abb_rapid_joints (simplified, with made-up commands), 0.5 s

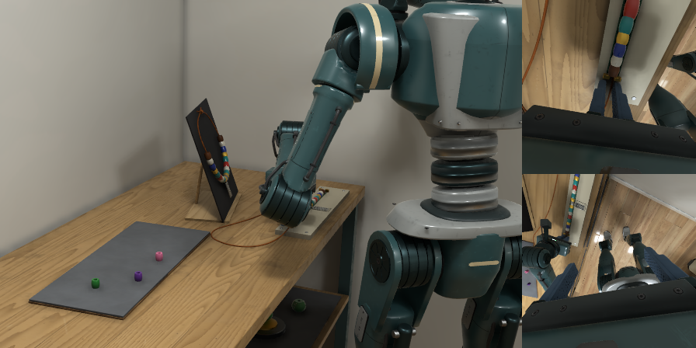R joints 97 4 -73 110 103 -104 108, 284 49 361, 0 0 -100, 0 -100 0, 110. L joints -14 26 -6 125 25 -106 166, 280 269 28, -1 0 -100, -57 -82 1, 12. Torso joints 495. Base. Camera -1216 732 601, 93 -24 -28, -24 -97 4
T_ROB_R: MoveAbsJ [97.1,4.3,-73.3,110.1,102.9,-103.5,108.5], v10, fine, tool0;
T_ROB_R: g_MoveTo 110.0;
T_ROB_L: MoveAbsJ [-13.7,26.0,-6.4,124.7,24.6,-105.8,165.7], v10, fine, tool0;
T_ROB_L: g_MoveTo 12.1;
Set_torso [495.5];
Set_base [0.0,0.0,0.0];

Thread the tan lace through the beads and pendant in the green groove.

T_ROB_L: MoveAbsJ [-13.3,27.0,-5.5,126.6,26.1,-108.1,164.5], v30, fine, tool0;
T_ROB_L: g_MoveTo 28.0;
Set_base [-0.1,0.0,0.0];
